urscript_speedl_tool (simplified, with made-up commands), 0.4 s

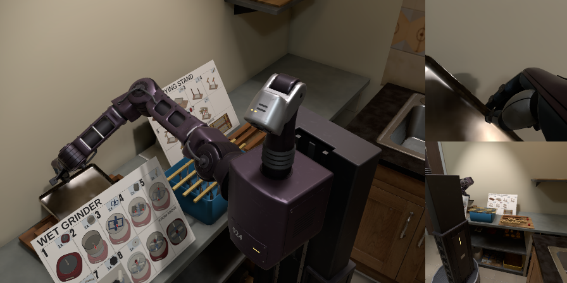R -455 930 1042, 4 98 20, -75 -11 66, 0, tips 12 35 104, 20 44 105, 5 45 105, -9 36 47, -19 36 42. Base. Camera 1079, 0 60 80, 100 -1 0

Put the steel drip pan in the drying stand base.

speedl(in_tool([0.002, -0.001, 0.031, -0.01, -0.03, 0.00]), a=5)
rq_move(255)
set_thumb([0.000, 0.000, 0.000])
set_index([0.000, 0.000, 0.000])
set_middle([0.000, 0.000, 0.000])
set_ring([0.000, 0.000, 0.000])
set_little([0.000, 0.000, 0.000])
set_base([0.000, 0.000, 0.000])
